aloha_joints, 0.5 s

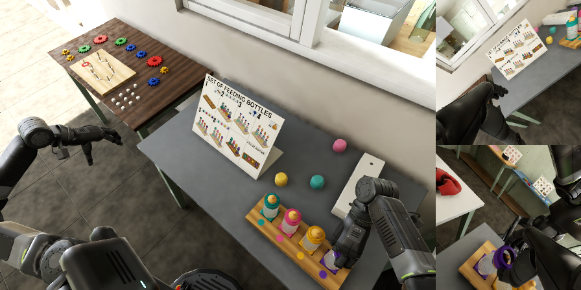R joints 114 57 -121 87 122 -110 -147, 380 -380 175, 0 0 -100, -99 11 0, 45, tips 16 16 124, 24 76 125, 6 76 125, -10 43 56, -22 42 51. L joints 102 103 -72 118 103 -77 -2, 330 433 293, 0 0 -100, -94 34 0, 96, tips 15 12 123, 21 -106 124, 4 -106 125, -13 -107 122, -28 -104 102. Torso joints 279. Base. Camera 97 -199 974, 49 33 -81, 45 -89 -10
[1.780, 1.800, -1.262, 2.067, 1.799, -1.344, -0.036, 1.00, 0.015, 0.012, 0.123, 0.021, -0.106, 0.124, 0.004, -0.106, 0.125, -0.013, -0.107, 0.122, -0.028, -0.104, 0.102, 1.997, 0.991, -2.104, 1.513, 2.135, -1.922, -2.564, 0.47, 0.016, 0.016, 0.124, 0.024, 0.076, 0.125, 0.006, 0.076, 0.125, -0.010, 0.043, 0.056, -0.022, 0.042, 0.051, 0.279, 0.000, 0.000, 0.000]

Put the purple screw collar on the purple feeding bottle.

[1.779, 1.800, -1.265, 2.068, 1.797, -1.340, -0.036, 1.00, 0.015, 0.012, 0.123, 0.021, -0.106, 0.124, 0.004, -0.106, 0.125, -0.013, -0.107, 0.122, -0.028, -0.104, 0.102, 1.970, 0.987, -2.106, 1.511, 2.118, -1.899, -2.577, 0.32, 0.018, 0.038, 0.119, 0.023, 0.064, 0.123, 0.006, 0.064, 0.122, -0.010, 0.042, 0.056, -0.022, 0.042, 0.051, 0.280, 0.000, 0.000, 0.000]
